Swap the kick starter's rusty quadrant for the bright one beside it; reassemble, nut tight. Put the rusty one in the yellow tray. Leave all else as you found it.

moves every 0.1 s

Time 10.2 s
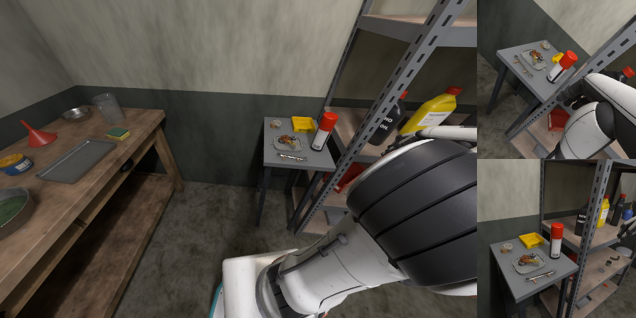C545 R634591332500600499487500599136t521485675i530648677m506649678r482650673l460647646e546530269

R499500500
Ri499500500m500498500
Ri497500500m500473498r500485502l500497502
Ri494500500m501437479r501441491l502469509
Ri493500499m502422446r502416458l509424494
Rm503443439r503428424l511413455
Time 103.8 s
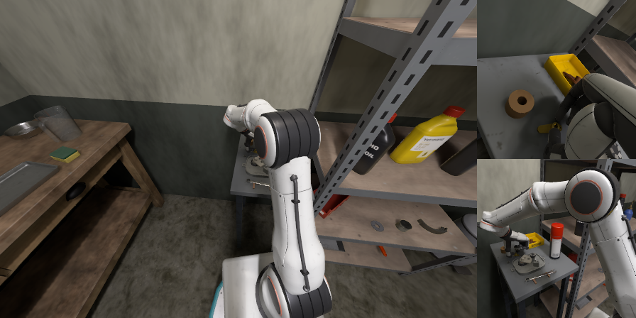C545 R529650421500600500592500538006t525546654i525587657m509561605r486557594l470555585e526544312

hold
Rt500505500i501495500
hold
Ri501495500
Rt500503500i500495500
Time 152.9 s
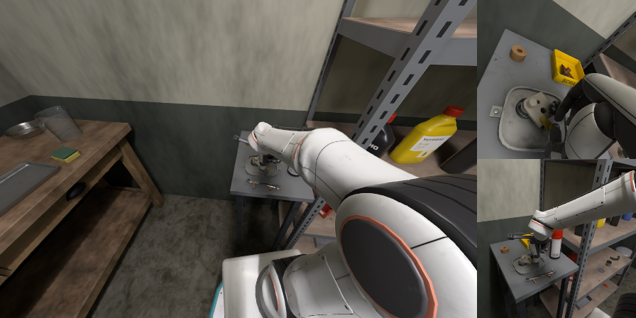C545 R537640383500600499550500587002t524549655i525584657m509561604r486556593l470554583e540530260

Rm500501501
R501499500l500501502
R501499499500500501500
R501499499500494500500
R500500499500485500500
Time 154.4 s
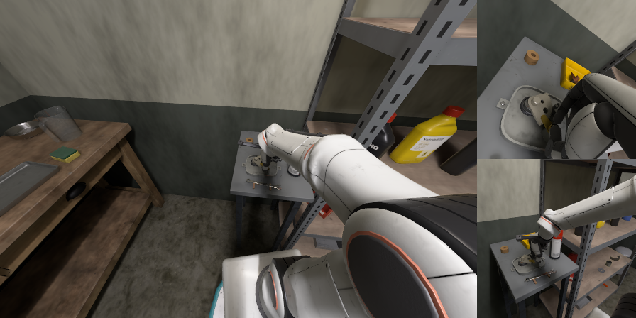C545 R537639383499600500534500594000t524551655i526579658m509562605r486557594l469555585e540530257

R500500499t502512494i502489493m500500495r500500496l501501496
Rt502515493i503487492r500500496
Rm500500495r500500496l501501496
R500500499t502515493i503485491m500500496r500500496l501501497
Rm500500496r500501496l501501497
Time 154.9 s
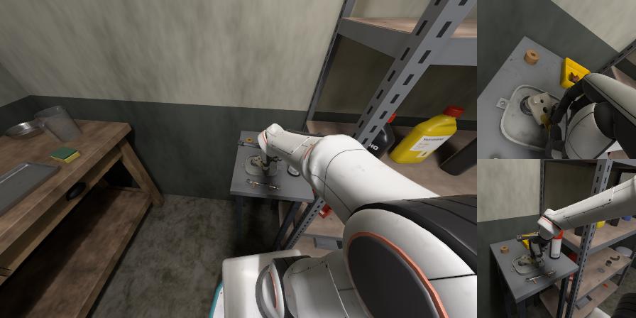C545 R537639382499600500534500594000t524552655i529579658m509562597r486557587l470557579e540530257

Rm500500496r500501496l500501497
R500500500500501500500m500500496r500501496l500500497
R500500500500503500500m500500496r500501496l500501497
R499500500500506500500m500501496r499501496l500501497
R499500500500508500500
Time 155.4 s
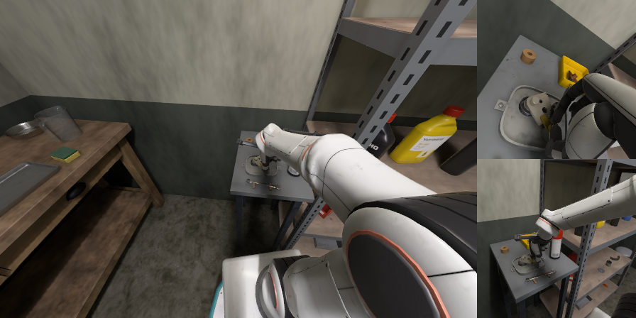C545 R537639382499600500540500592000t524552655i529579658m509562591r486559581l469559574e540530257

R500500500500511500500t503514493m500502498r499502498l500501498
R500501500500514500500
R500500500500517500500
R500500500499519500500
R500501500499520500500
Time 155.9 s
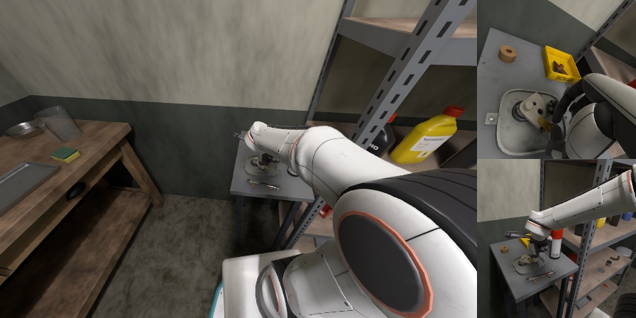C545 R537639382499600500562500578000t524552655i529579658m509564590r485560580l469560573e540530262

R500501500500520500500
R500501500500520500500
R500501500499520500500
R500501500499520500500t506515493m500500499r500501499
R501501499499520500500
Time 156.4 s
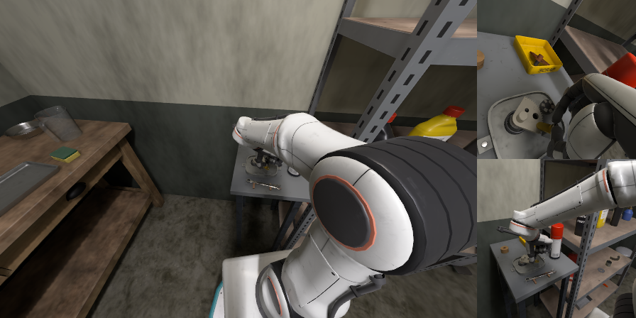C545 R537639383500600501588500547000t522552655i529579658m509564589r486560580l469560573e537530272

R501501499499520500500
R501501499499521501500
R501501498499520501500
R501501498499519500500
R501501497499520500500
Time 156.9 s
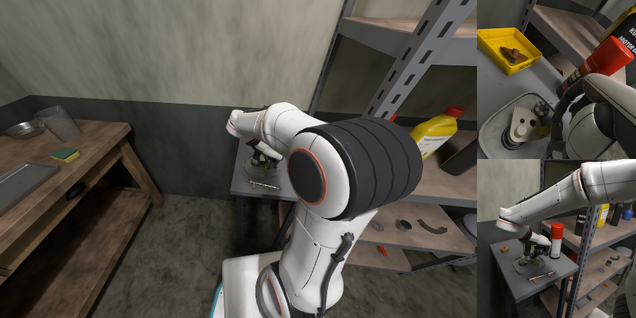C545 R538639383500600501599500511000t522552655i529578657m509564589r486561579l469560572e534532283

R502501497500521500500t508515492
R502501496500520501500
R501501496499520501500
R501501496499520501500
R501501495499520500500t500514492
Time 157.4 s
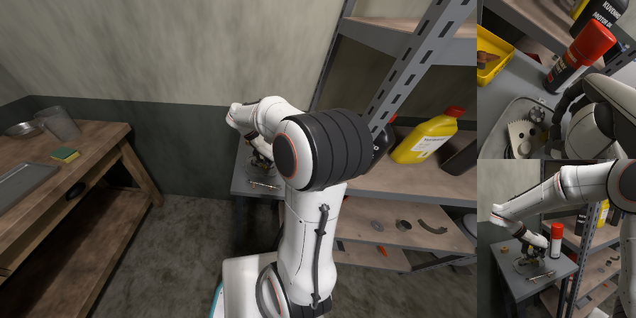C545 R538639383500600501597500474000t525553655i529577657m509564589r486561579l469560572e531535293

R501501495499520500500
R501501495500521501500
R501501494500520501500
R500500494499520501500
R500500494499518500500
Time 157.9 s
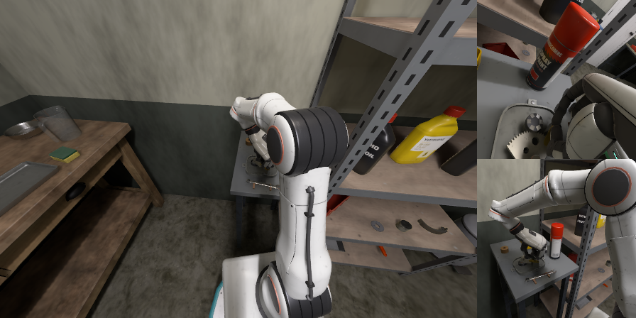C545 R538639383500600500580500441000t522553654i529571654m509564589r486561579l469560572e530538303

R500500494500514500500i500492495
R500500494500509500500
Rt503515493i500494497
hold
Rt503516493
R501500495500500501500t503516493i500494497
